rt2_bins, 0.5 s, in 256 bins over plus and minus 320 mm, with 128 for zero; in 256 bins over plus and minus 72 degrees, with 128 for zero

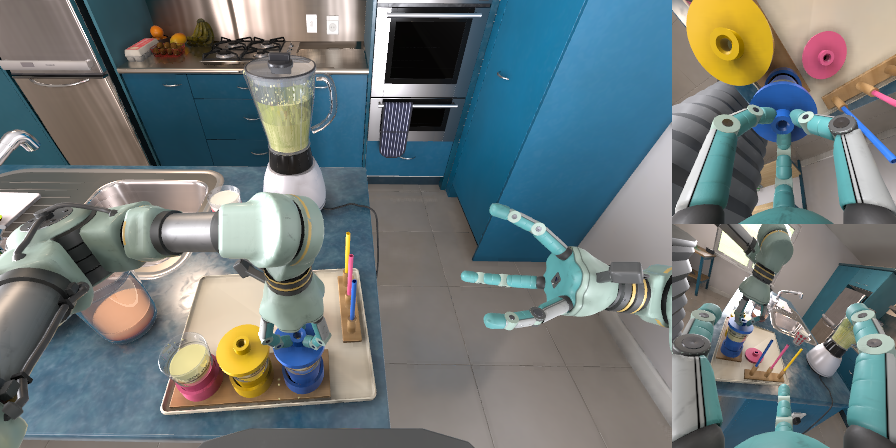R 393 -211 292, 21 98 0, 98 -21 0, 142, tips 0 -82 146, 71 41 147, -71 41 146. L 364 59 159, 0 0 -100, 100 -2 0, 18, tips 0 16 145, 16 -9 145, -14 -8 144. Base. Head 0 43. Camera 109 -2 644, 73 0 -68, 0 -100 0

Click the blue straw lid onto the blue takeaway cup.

0 128 128 128 128 128 128 0 128 128 128 128 128 128 128 128 128 128 128 128 128 128 128 250 128 128 128 128 128 128 128 128 128 128 128 128 128 128
